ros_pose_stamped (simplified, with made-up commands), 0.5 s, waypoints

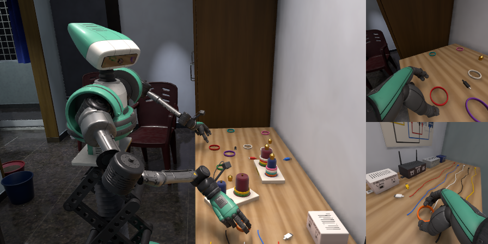R 542 -313 58, 52 11 -84, 33 -94 8, 42, tips 16 19 124, 23 72 125, 6 80 125, -10 41 58, -21 41 52. L 448 449 75, 53 -2 -85, -15 -99 -6, 81, tips 15 1 125, 24 -95 126, 6 -95 126, -10 -40 65, -21 -39 59. Base. Camera 394 -1178 742, -5 94 -33, 100 4 -4
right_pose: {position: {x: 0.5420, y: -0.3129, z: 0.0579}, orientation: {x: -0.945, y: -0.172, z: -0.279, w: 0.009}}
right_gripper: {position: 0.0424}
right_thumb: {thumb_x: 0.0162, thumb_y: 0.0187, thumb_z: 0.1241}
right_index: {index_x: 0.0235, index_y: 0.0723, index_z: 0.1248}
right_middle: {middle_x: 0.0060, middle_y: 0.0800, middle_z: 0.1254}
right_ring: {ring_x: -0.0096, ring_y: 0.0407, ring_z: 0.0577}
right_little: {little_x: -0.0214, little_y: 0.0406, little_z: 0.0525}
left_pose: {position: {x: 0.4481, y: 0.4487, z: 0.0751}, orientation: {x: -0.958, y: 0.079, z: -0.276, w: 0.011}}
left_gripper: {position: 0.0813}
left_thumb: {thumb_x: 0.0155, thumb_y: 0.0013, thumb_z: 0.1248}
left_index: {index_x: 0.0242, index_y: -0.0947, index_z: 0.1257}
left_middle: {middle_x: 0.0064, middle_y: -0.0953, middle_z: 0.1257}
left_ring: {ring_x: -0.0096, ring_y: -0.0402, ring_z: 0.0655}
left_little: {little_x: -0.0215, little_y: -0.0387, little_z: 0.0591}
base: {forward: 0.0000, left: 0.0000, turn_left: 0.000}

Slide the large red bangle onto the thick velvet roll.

right_pose: {position: {x: 0.5141, y: -0.2218, z: 0.1191}, orientation: {x: -0.925, y: -0.256, z: -0.277, w: 0.033}}
right_gripper: {position: 0.0284}
right_thumb: {thumb_x: 0.0154, thumb_y: 0.0235, thumb_z: 0.1232}
right_index: {index_x: 0.0235, index_y: 0.0733, index_z: 0.1248}
right_middle: {middle_x: 0.0061, middle_y: 0.0730, middle_z: 0.1237}
right_ring: {ring_x: -0.0099, ring_y: 0.0431, ring_z: 0.0558}
right_little: {little_x: -0.0213, little_y: 0.0412, little_z: 0.0511}
left_pose: {position: {x: 0.4474, y: 0.4493, z: 0.0750}, orientation: {x: -0.958, y: 0.079, z: -0.276, w: 0.011}}
left_gripper: {position: 0.0820}
left_thumb: {thumb_x: 0.0155, thumb_y: 0.0012, thumb_z: 0.1248}
left_index: {index_x: 0.0242, index_y: -0.0949, index_z: 0.1257}
left_middle: {middle_x: 0.0065, middle_y: -0.0951, middle_z: 0.1257}
left_ring: {ring_x: -0.0096, ring_y: -0.0403, ring_z: 0.0650}
left_little: {little_x: -0.0213, little_y: -0.0387, little_z: 0.0591}
base: {forward: 0.0000, left: 0.0004, turn_left: 0.000}
